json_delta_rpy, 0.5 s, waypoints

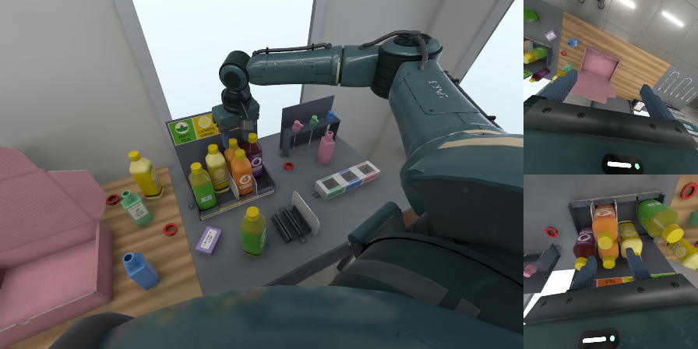R 545 -286 250, 21 -2 -98, 4 100 -1, 52. L 381 338 664, 0 0 -100, 0 100 0, 110. Base. Head -36 46. Camera 94 -48 627, 56 -41 -72, -59 -81 0

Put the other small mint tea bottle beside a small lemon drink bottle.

{"right": {"position": {"x": 6.1, "y": 30.8, "z": -4.2}, "rotation": {"roll": 0.0, "pitch": 0.1, "yaw": 32.9}}, "left": {"position": {"x": 0.3, "y": -0.3, "z": 0.0}}}
